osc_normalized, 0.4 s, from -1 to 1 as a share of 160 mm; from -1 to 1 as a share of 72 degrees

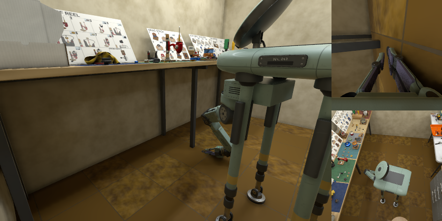R 614 -295 20, 93 16 -34, -33 -6 -94, 11. Base. Camera -223 732 802, 78 -55 -30, -58 -81 -2

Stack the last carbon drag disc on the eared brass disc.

[0.118, 0.019, 0.009, 0.000, 0.000, 0.000, 0.80, 0.000, 0.000, 0.000]
